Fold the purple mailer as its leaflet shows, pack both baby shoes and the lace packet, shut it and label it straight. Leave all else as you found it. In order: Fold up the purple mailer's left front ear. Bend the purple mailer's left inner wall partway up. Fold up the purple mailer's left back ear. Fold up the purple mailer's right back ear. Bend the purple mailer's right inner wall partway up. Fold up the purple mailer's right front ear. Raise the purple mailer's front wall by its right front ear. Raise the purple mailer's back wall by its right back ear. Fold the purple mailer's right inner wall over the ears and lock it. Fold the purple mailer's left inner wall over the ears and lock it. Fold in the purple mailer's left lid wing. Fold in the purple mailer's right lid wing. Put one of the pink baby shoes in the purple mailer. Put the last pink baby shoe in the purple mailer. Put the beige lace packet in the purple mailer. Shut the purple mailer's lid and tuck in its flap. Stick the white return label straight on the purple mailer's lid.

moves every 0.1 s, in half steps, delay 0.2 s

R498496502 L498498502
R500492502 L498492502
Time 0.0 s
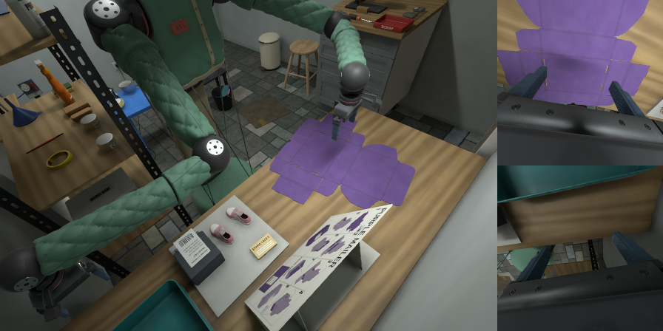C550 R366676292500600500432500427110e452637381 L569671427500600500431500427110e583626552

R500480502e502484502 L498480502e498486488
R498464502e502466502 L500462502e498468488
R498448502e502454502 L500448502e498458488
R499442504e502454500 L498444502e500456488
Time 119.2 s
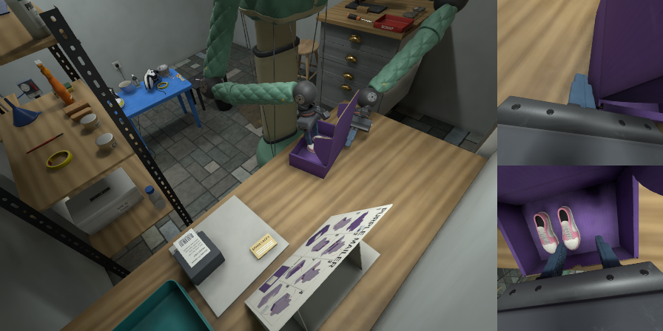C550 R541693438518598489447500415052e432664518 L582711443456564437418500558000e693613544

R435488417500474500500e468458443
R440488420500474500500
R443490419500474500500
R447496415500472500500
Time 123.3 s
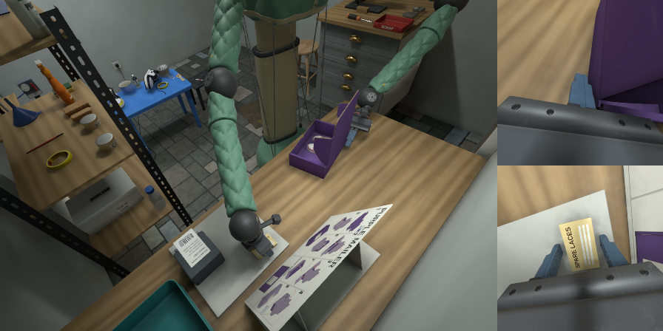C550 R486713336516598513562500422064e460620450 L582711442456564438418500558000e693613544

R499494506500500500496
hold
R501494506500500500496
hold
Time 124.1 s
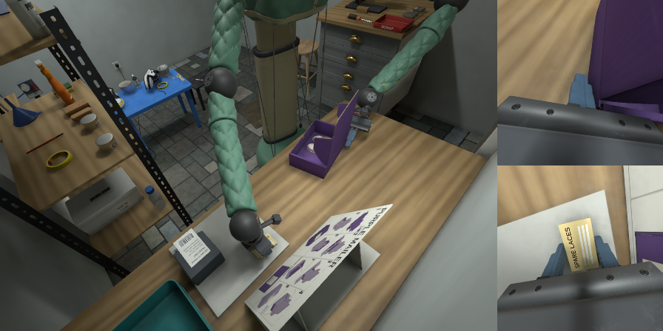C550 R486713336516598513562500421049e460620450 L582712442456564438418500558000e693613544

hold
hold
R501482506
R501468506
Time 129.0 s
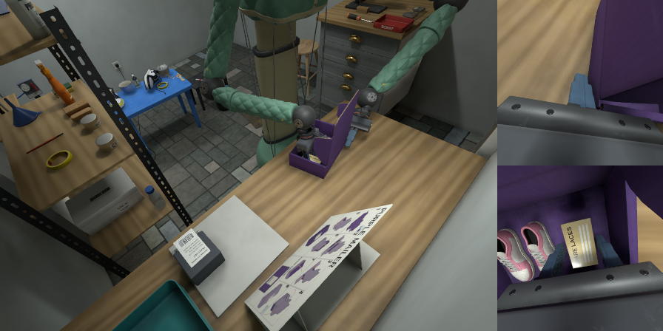C550 R542709429517598487442499418056e435665517 L582712442456564438418500558000e693613543

R488390521471470499500e448468482
R487390529461458499500
R490392531457454500500
R498396531455452499500
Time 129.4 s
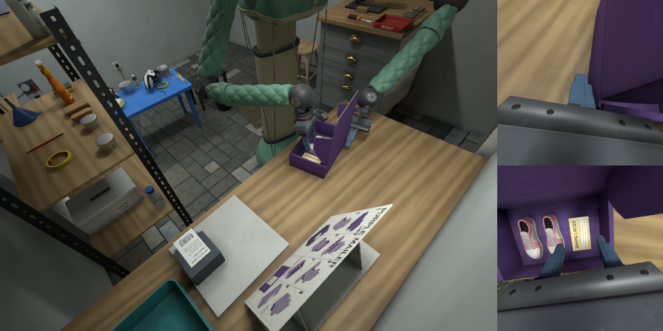C550 R540684434522593471462481410056e424658515 L582712442456564438418500558000e693613544

R512410528455454499500
R523416526453452499500
R532422526453452499500
R532424528455452499500
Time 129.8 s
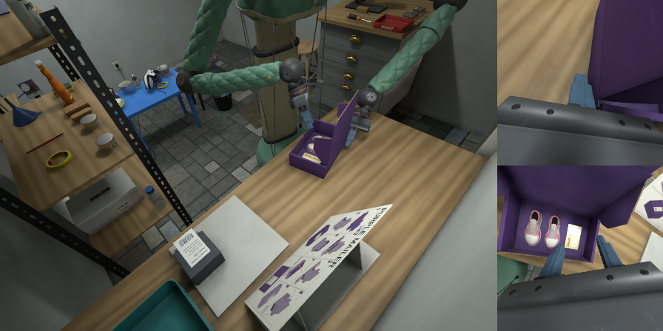C550 R542667439534582453490454412056e409648512 L582712442456564438418500558000e693613544

R532422530453452499500
R540422529455454499500
R556422524457456498500
R570424515461458497500
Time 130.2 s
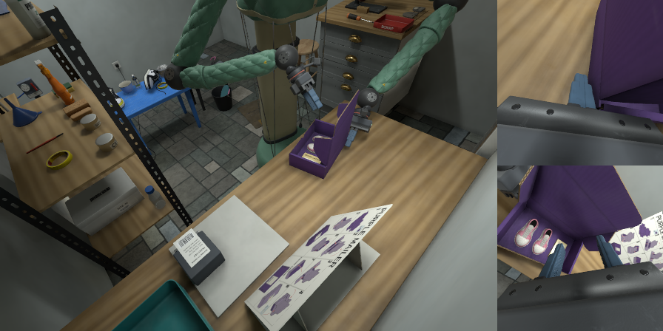C550 R549651444552564443517427434056e401638508 L582712442456564438418500558000e693613544

R585424508461460497500e538496444
R592430500465464499500e555506438
R595442496469468500500e567510436
R595468486480478500500
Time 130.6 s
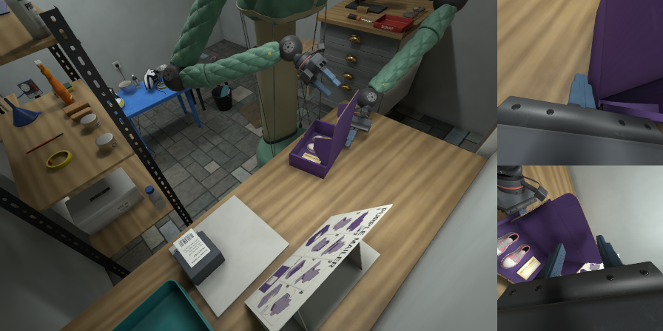C550 R566636445568548445532412464056e407637497 L582712442456564438418500558000e693613544

R594496469
R575508469
R538506484
hold
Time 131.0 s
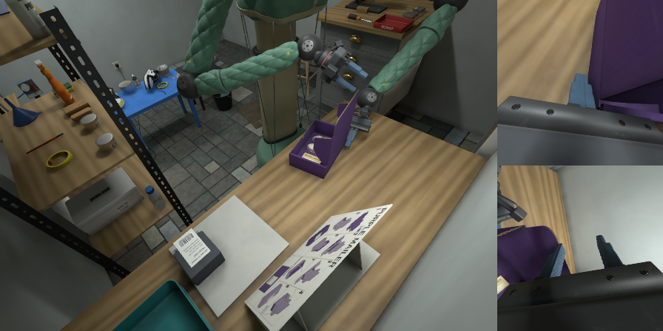C550 R584634439574543448535410475056e424643488 L582712442456564438418500558000e693613543

hold
hold
hold
hold
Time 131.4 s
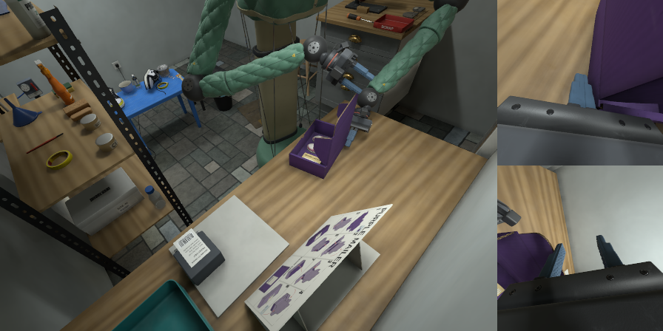C550 R585634439574543448535410475056e425643487 L582711442456564437418500558000e693613544

R502500502
hold
hold
hold
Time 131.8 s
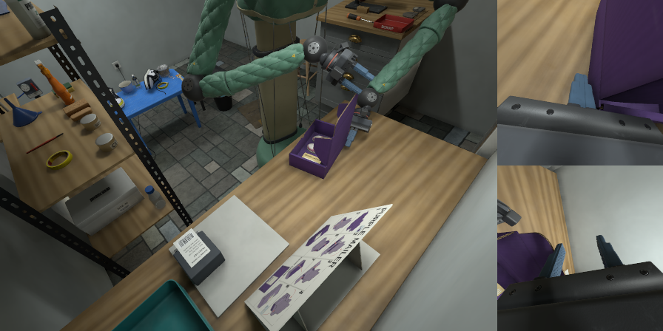C550 R585634439574543448535410475056e425643487 L582712442456564438418500558000e693613544

R495512505500500500496 L497496507
R487524509 L494496509500502500500
R477520517 L496496509
R470512522500502500496
R475512519
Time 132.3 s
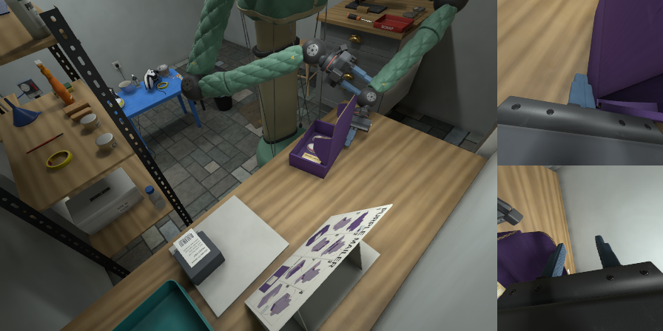C550 R584637440574542448534409475049e421643490 L582711443455564438419500558000e693612543

R486510511
R489514508
R488516511
R484520513
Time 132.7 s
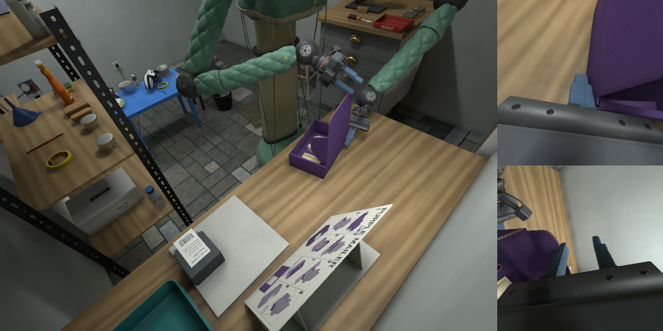C550 R579638443574542447534409475042e417642493 L582711443455564438419500558000e693612543

R486522513
R486528513
R486534513
R481544516502500502500
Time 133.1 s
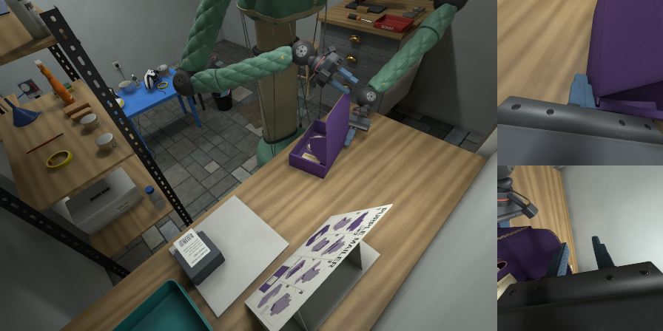C550 R575639445574542447534409476041e413641496 L582711443455564438419500558000e693612543

R477542519503500504500
R479534518509500513500
R483528518517500523500
R485526515520500529500
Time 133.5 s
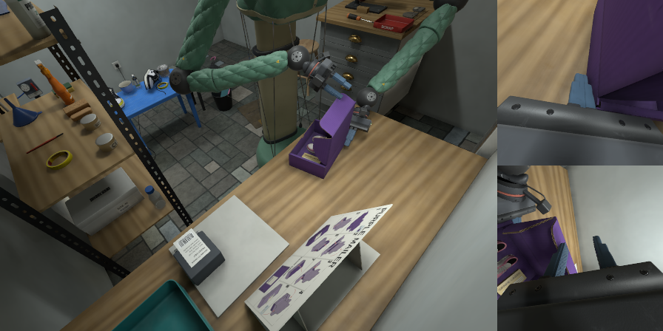C550 R571647448572545448536411474045e408640499 L582711443455564438419499558000e693613543

R487526515523500532500
R490526512523500532500
R494524509523498532500
R497524507523498532500
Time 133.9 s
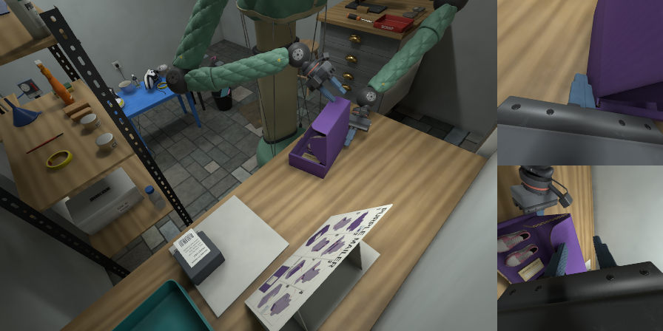C550 R567652451561565455553424462045e411635490 L582711443455564438419500558000e693612544

R501524504523500532500
R503524504523500532500
R499526506523500532500
R496526509522500530500
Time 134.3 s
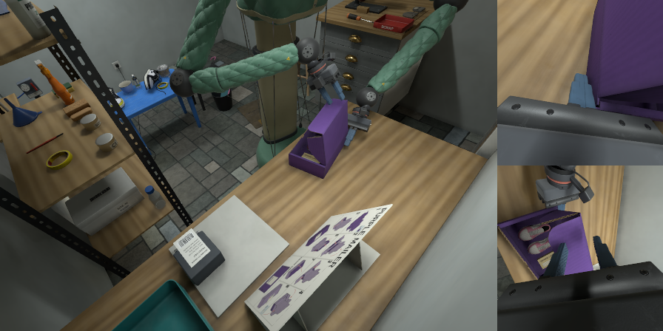C550 R566659451542586470570448450045e420634480 L582711443455564438419500558000e693612544

R490530512520500529500
R481532518511500516500
R472536526503500504500
R467538529494500489500
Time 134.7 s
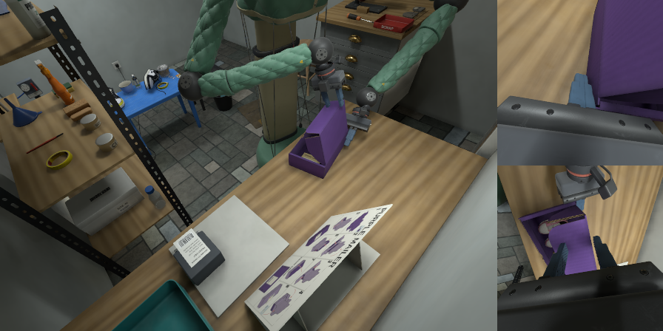C550 R565664453526595481577468445045e426634476 L582711443455564438419500558000e693612544

R469536527486500478500e432502558
R472536524480500471500
R476536521478500470500
R479538518477500468500
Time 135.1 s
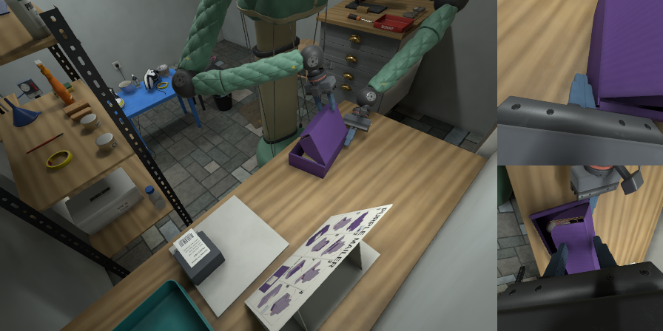C550 R558671458534591475573458447046e412634487 L582711443455564438419500558000e693612544

R481540516477500468500
R483542516478500470500
R485542515478500470500
R486544513480500471500
